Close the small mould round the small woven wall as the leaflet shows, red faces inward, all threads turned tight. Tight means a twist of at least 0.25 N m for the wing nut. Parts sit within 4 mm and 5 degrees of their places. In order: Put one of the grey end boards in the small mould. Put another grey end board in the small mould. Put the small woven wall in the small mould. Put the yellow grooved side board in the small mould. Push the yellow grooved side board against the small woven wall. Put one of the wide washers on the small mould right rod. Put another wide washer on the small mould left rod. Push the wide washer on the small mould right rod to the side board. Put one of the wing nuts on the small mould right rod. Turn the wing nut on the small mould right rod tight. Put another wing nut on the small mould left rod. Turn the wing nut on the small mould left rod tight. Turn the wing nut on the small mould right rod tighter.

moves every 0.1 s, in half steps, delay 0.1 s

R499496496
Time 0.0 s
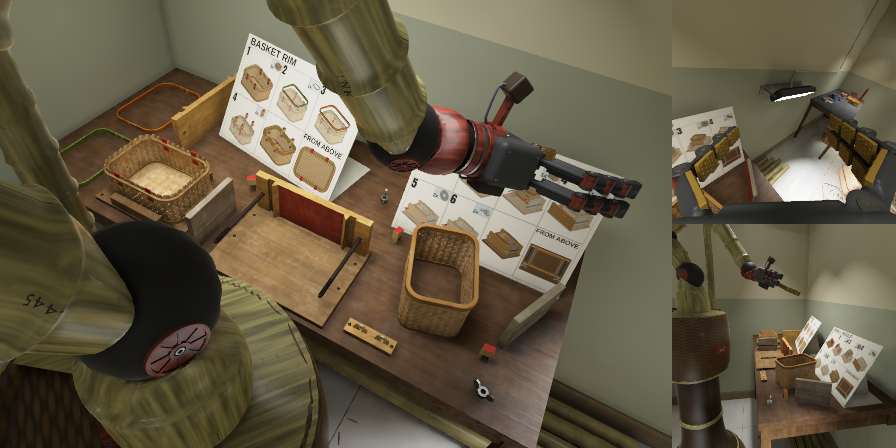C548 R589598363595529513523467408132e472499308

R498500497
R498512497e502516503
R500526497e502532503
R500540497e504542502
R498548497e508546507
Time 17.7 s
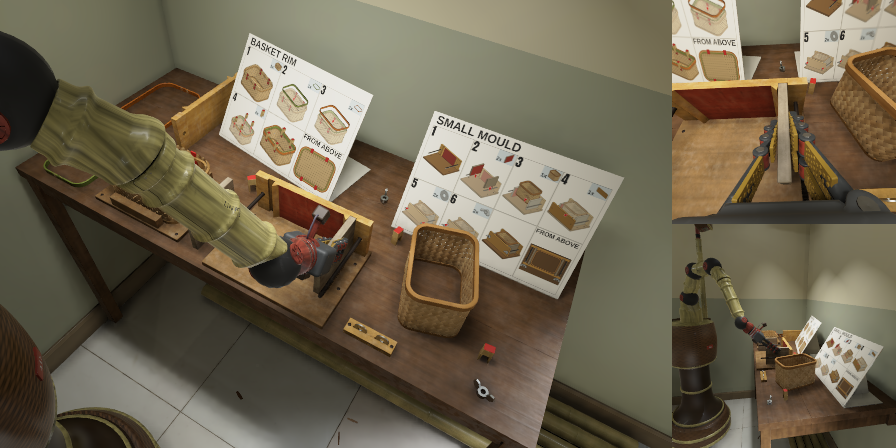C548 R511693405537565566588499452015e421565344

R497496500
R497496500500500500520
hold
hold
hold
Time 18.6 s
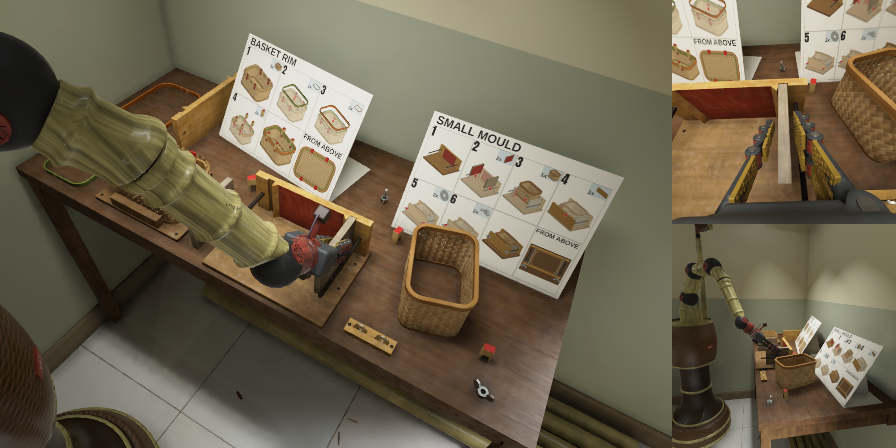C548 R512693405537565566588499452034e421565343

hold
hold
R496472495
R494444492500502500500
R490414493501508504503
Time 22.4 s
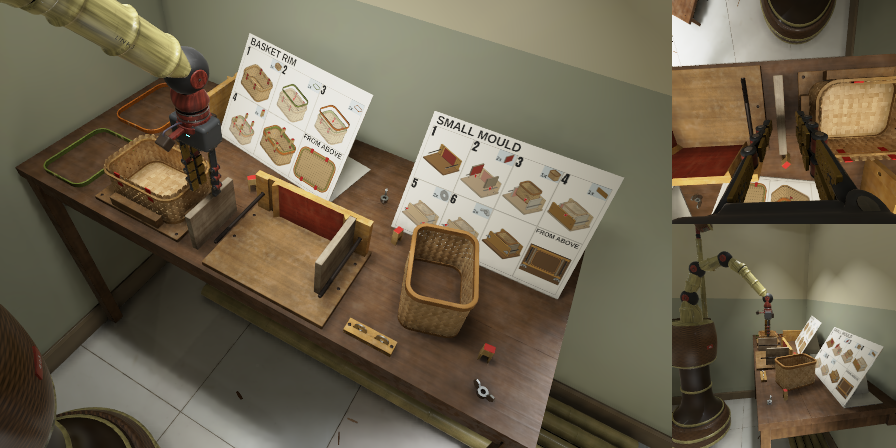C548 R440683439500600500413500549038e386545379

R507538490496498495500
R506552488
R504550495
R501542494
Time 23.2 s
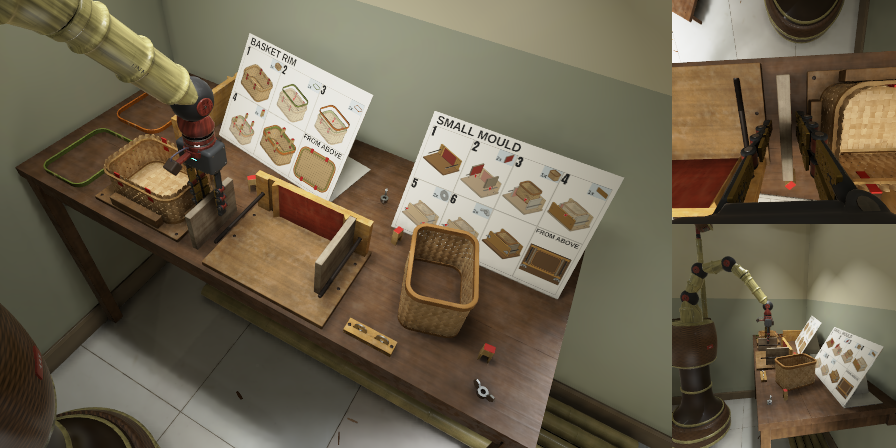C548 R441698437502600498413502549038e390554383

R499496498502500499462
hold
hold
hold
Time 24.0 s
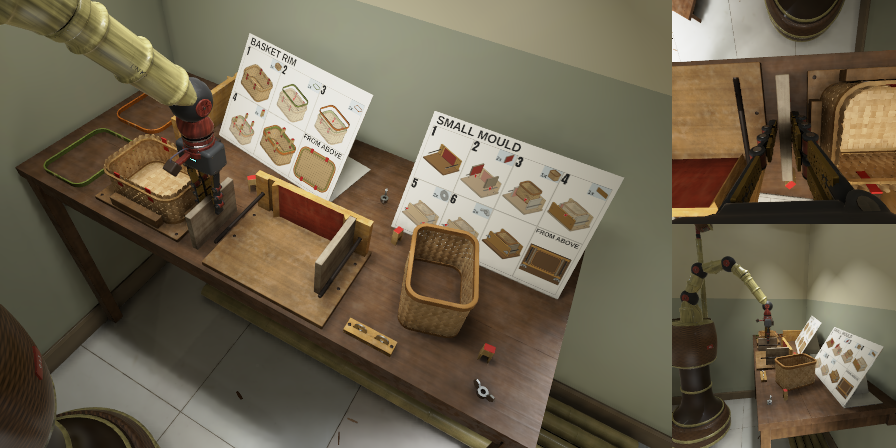C548 R441698437502600499413503549017e390554383

hold
hold
hold
hold
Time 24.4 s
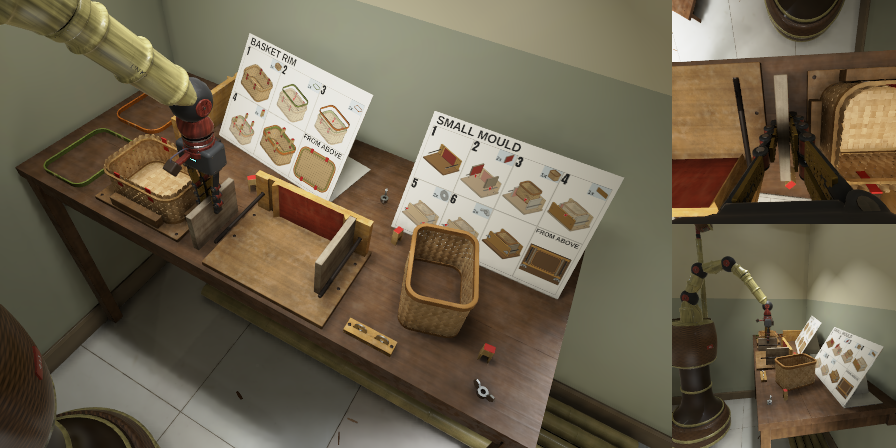C548 R441698437502600499413503549015e390554383

R499472498
R499446498
R498414497500510500500
R496402491498526501500
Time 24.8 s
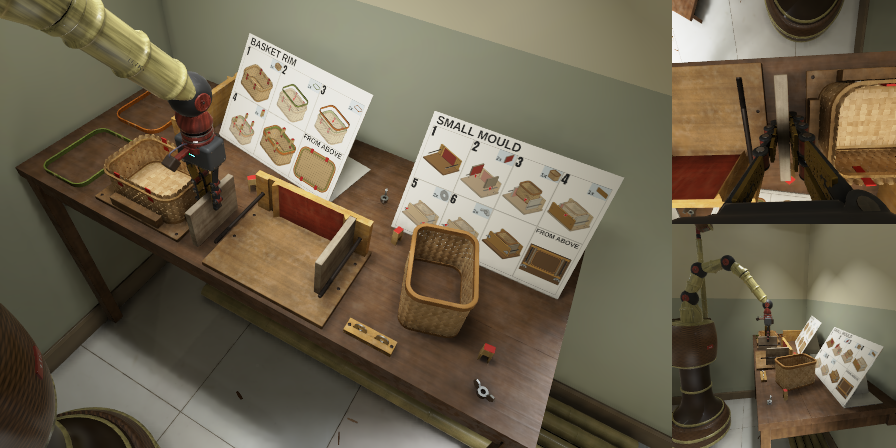C548 R441693438502600499413503549015e389550381

R496414488500552503500
R498440487500576503500
R506458485498588501500
R515466486500590500500
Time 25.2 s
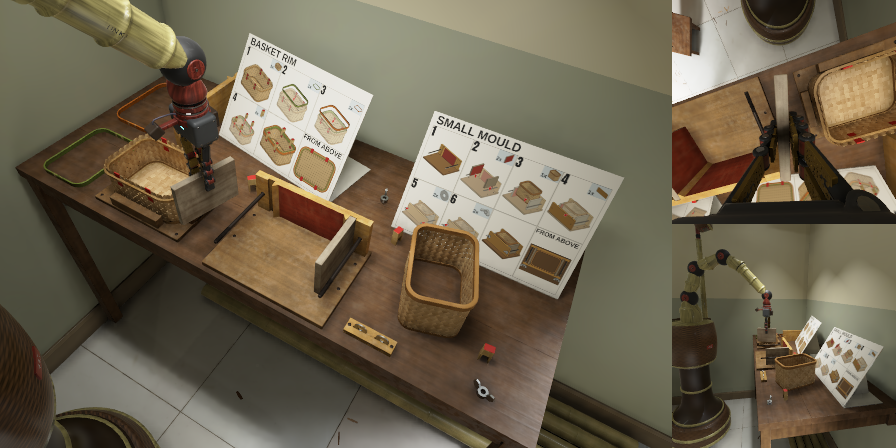C548 R440678436501600498429502571015e385542376

R520472487502590499500
R522474486502590499500
R525478486502590499500
R525480486500590497500
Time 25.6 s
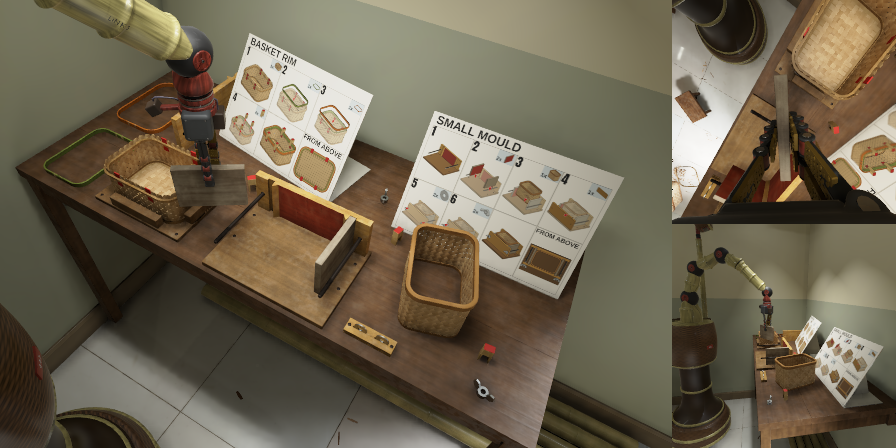C548 R444671433500600499497501600015e385539373

R525484486499590498500
R525484486502588499500
R525484486502588499500
R524482485502590499500
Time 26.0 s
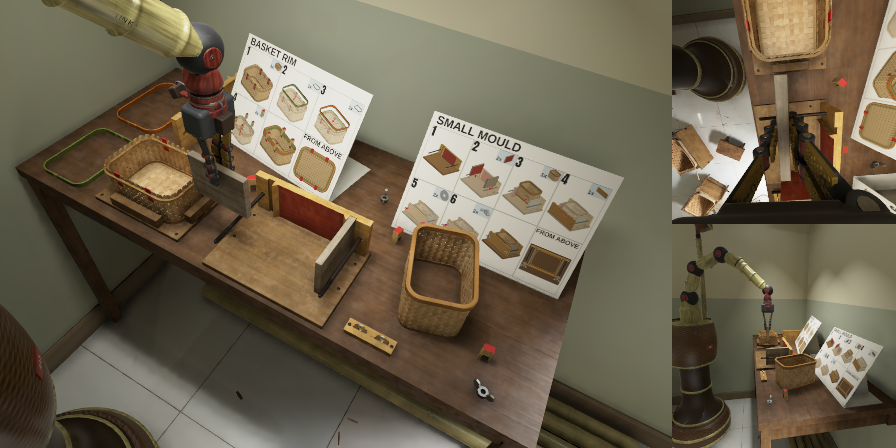C548 R450669431500600499560501580015e387539371

R524482485499590498500
R524482485499590498500
R524482485502590499500
R524484485502590499500
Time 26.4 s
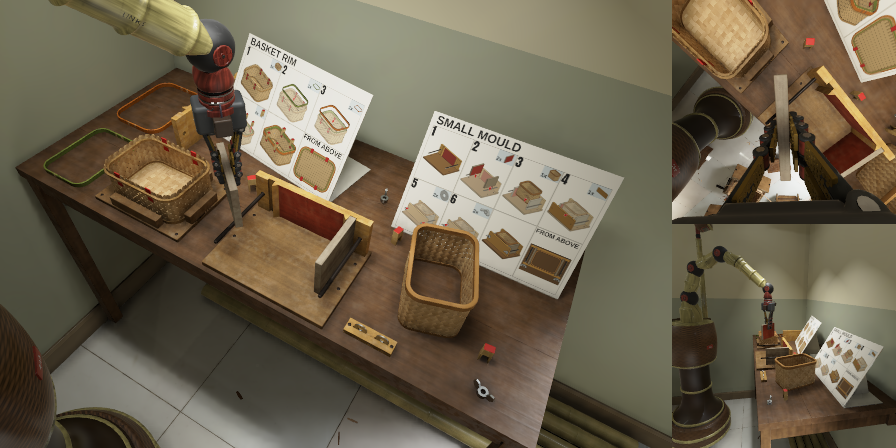C548 R456665428501600499597499526015e389538370

R524490485502590499500
R522504486502584499500
R514548489502556499500
R505590494499524498500
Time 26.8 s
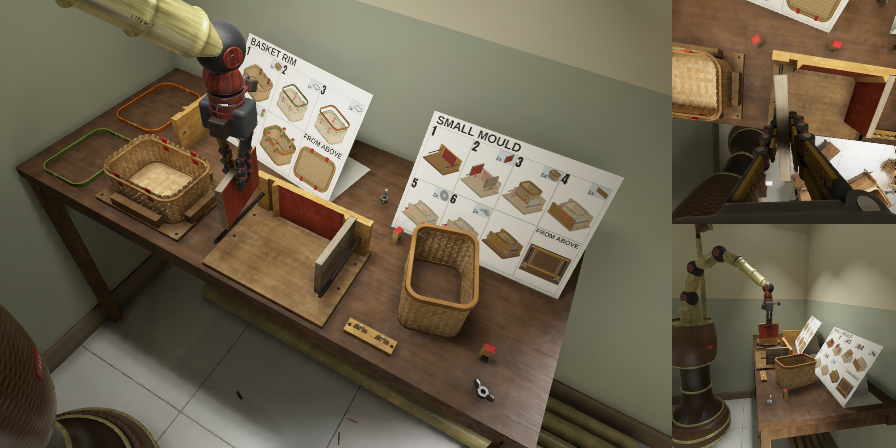C548 R461665425501600500592499462015e391539368

R499606496
R499592498
R498564497502500499500
R495540494
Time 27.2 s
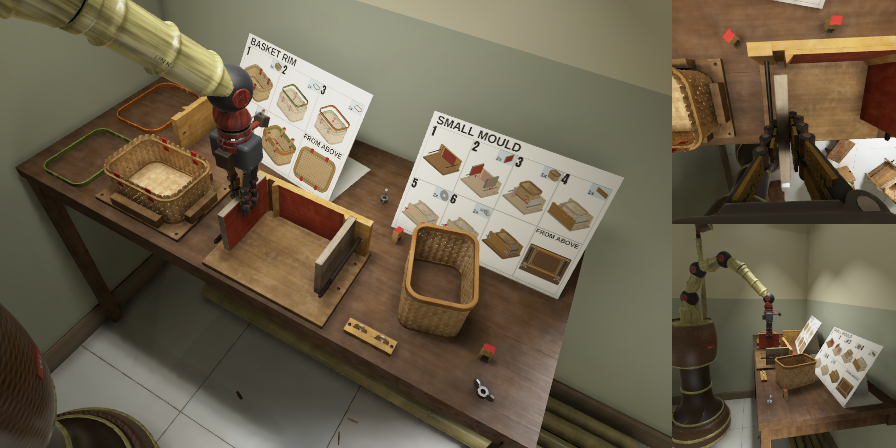C548 R462685425501600499588498452015e398549373

R496516495
hold
hold
hold
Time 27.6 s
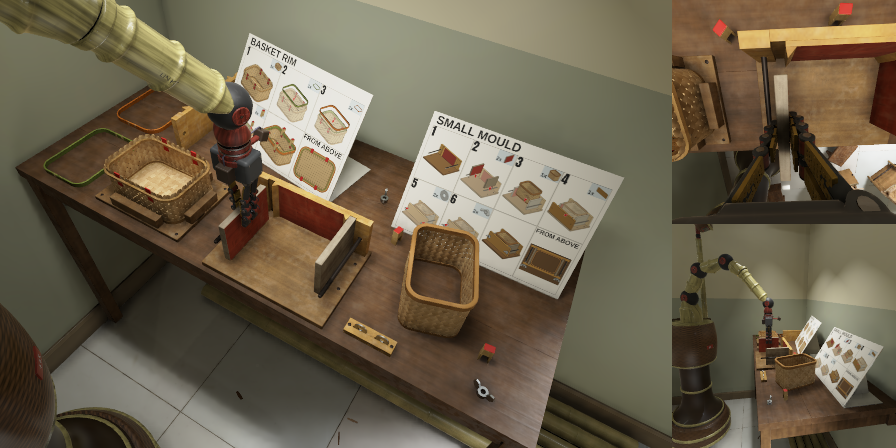C548 R461691425502600500588498452015e399552375

R500496497
hold
hold
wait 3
R504502512502500503500
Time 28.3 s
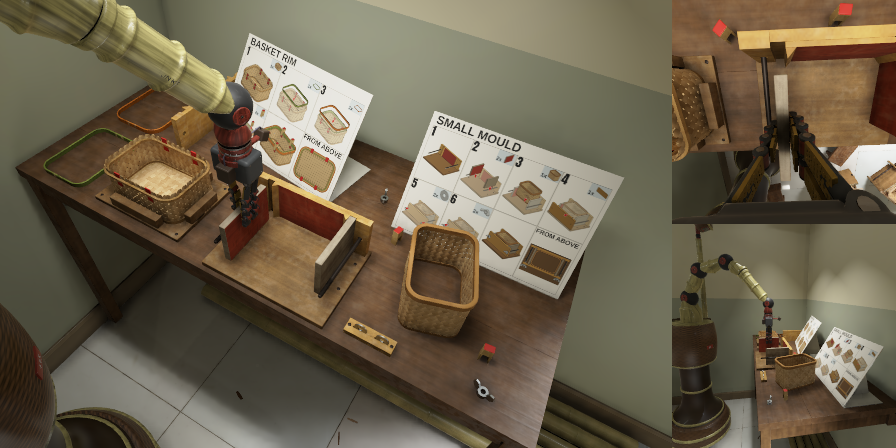C548 R462691425502600500588498452015e399552375

R511508524505502504500
R513508528
R514502525
R510500520
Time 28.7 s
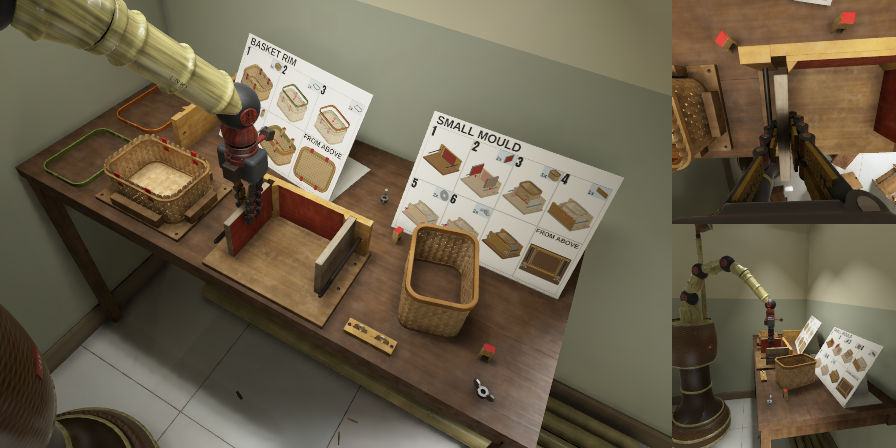C548 R463693428500600501587501451015e402555377

R506502515
R503502508
Re506522505
hold
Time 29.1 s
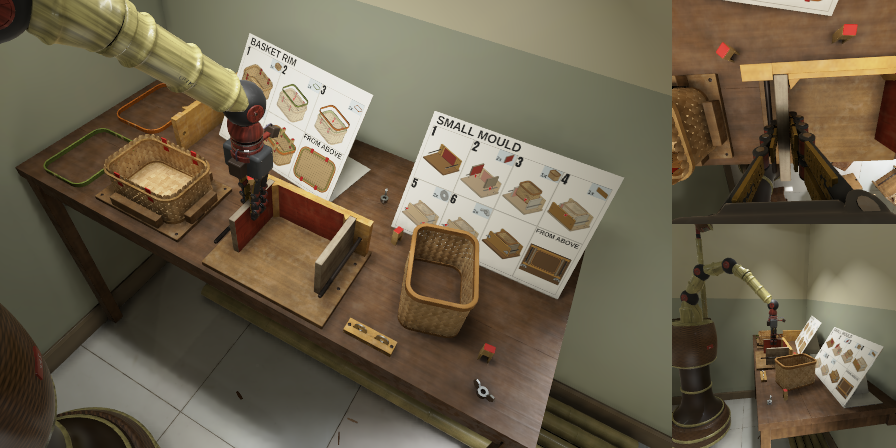C548 R465694433500600501587501451015e403558379

hold
R500496500503500500520
hold
hold
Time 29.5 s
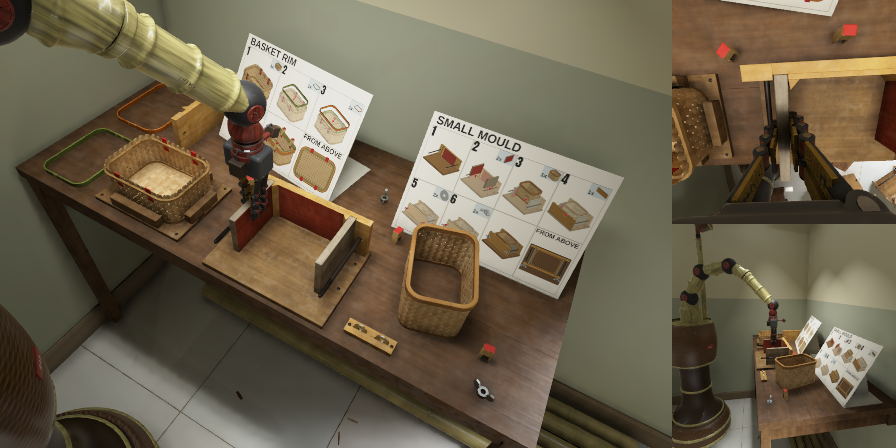C548 R465694433499600501587501451015e403559379

hold
hold
R499498498500500500500
hold
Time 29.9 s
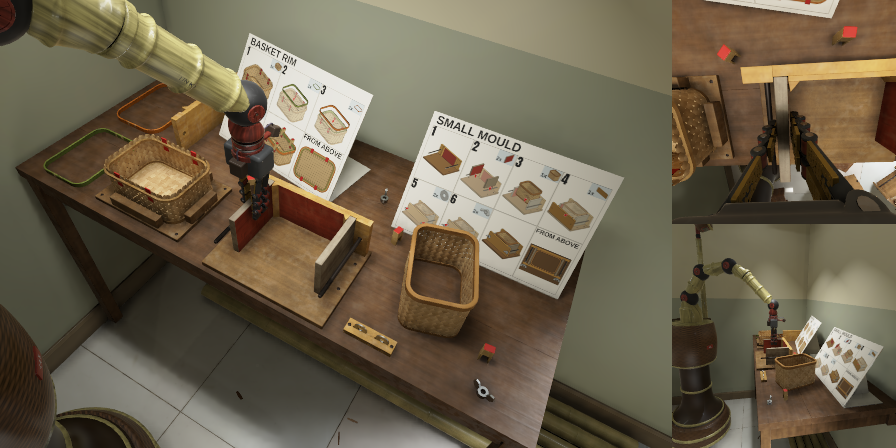C548 R466694434500600502587501451023e403559379

hold
hold
R499496496
hold
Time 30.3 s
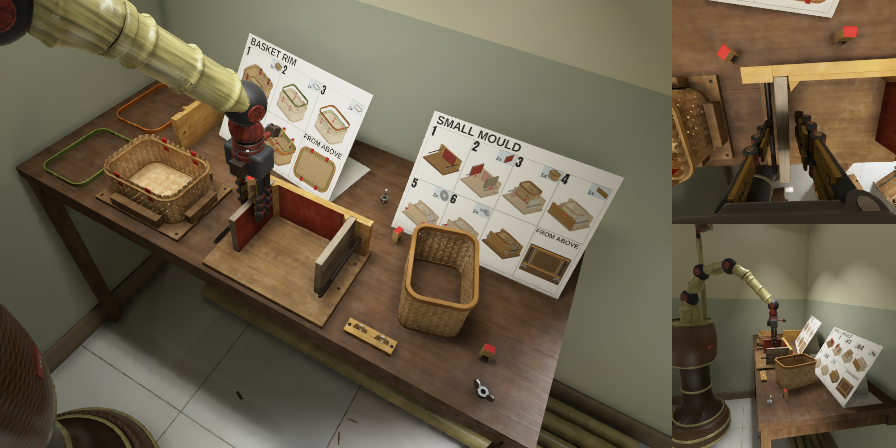C548 R466695433499600502587501451035e403559379

hold
hold
R498496497500500500465
hold
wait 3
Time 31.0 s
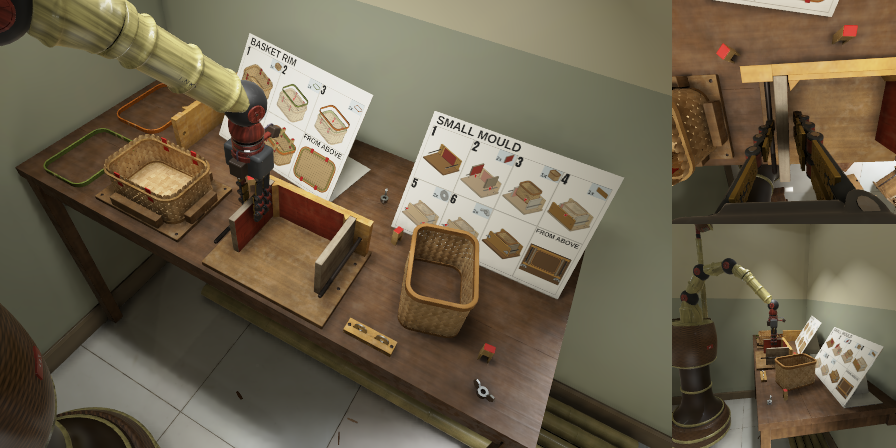C548 R466695433499600501587501451027e403559379

hold
hold
hold
hold
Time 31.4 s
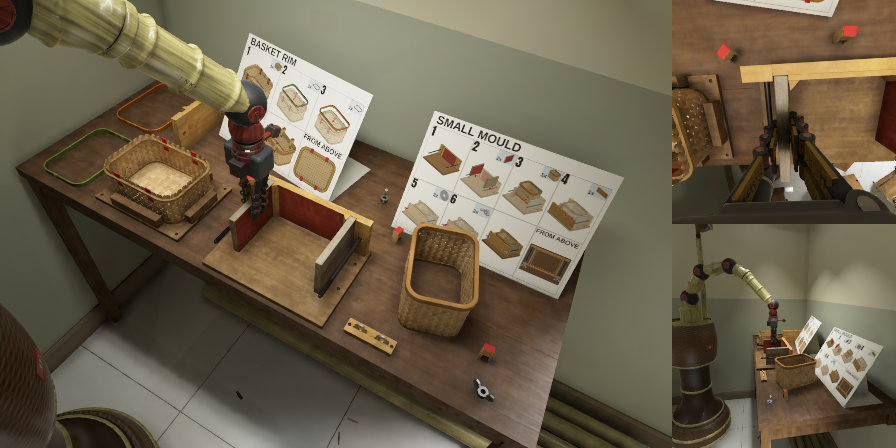C548 R466695433499600501587501451015e403559379

R499494496
R498490494
hold
hold
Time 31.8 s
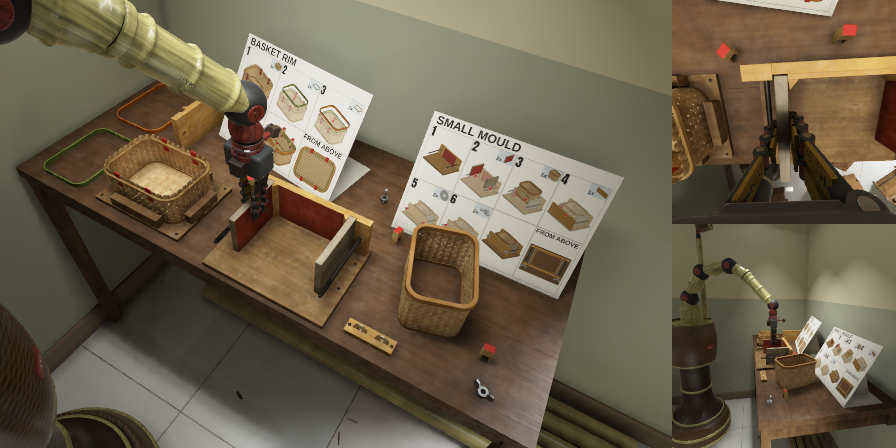C548 R465694433499600501587501451015e403558379

hold
hold
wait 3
R498496497503500498500
R498500497505498496500
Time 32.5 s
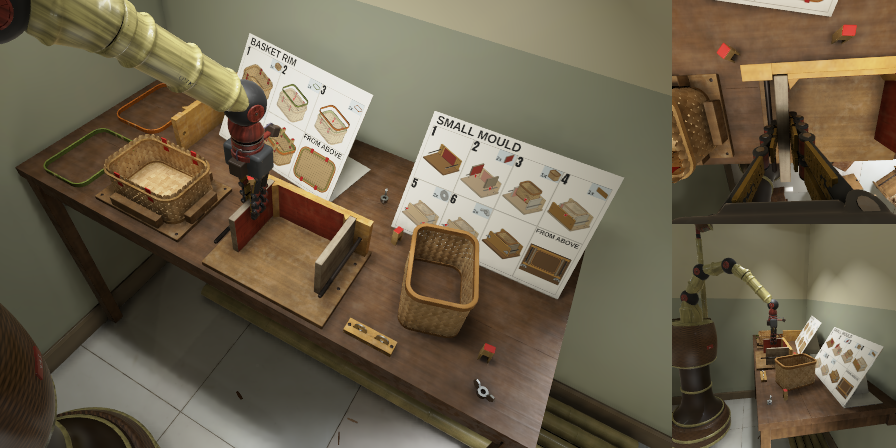C548 R465694433499600501587501451015e403558379

R500500497
R502502499
hold
hold
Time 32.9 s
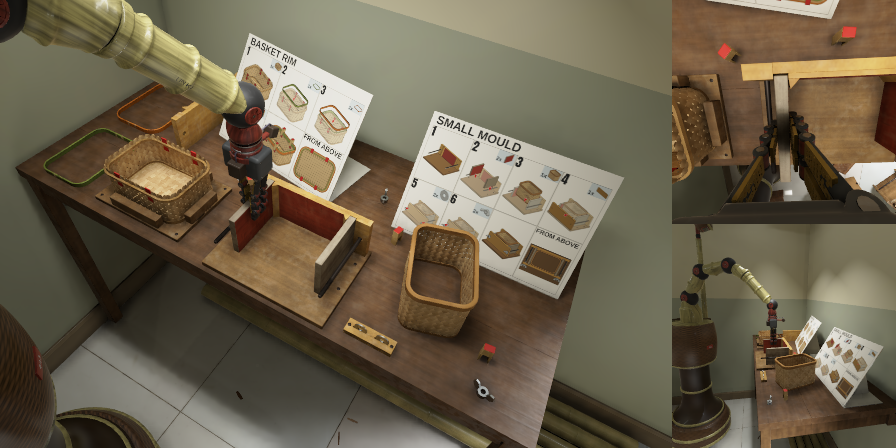C548 R466694433500600503588501452015e403558378

hold
R498498497502500499520
hold
hold
hold
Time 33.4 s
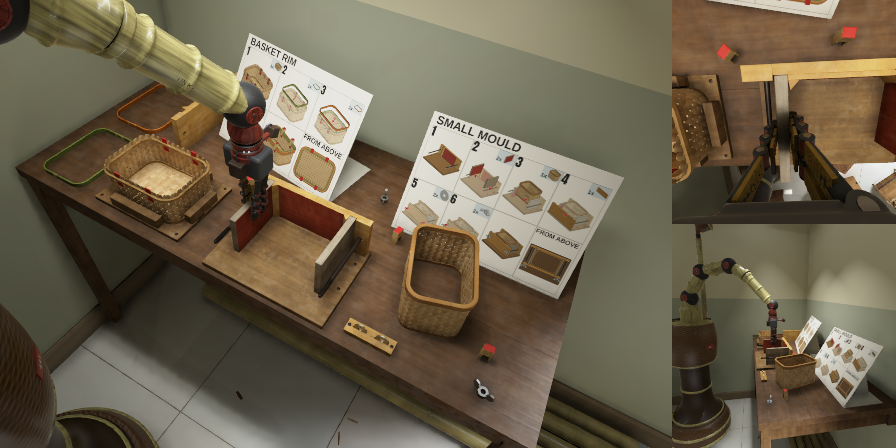C548 R466695433500600503588501452016e403558378

hold
hold
hold
hold
